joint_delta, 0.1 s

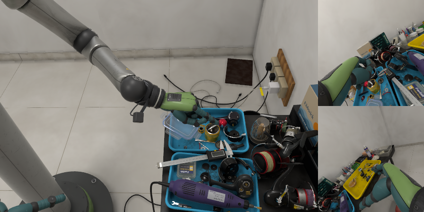R joints 7 27 -32 122 -10 -52 113, 539 -88 238, 56 71 -43, 78 -63 -2, 96, tips 15 -12 123, 21 106 124, 4 106 125, -13 107 122, -28 104 102. L joints 7 31 -19 100 -23 -57 71, 590 351 114, 45 14 -88, -75 -49 -46, 0, tips 36 -83 87, 21 -106 124, 5 -31 75, -8 -25 76, -22 -37 104. Camera 841 -118 784, -43 52 -73, 81 58 -7

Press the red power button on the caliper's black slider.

R500501500500501501500500 L545485461434509515455500t500500500i500500500m500498496r500498496l503502497
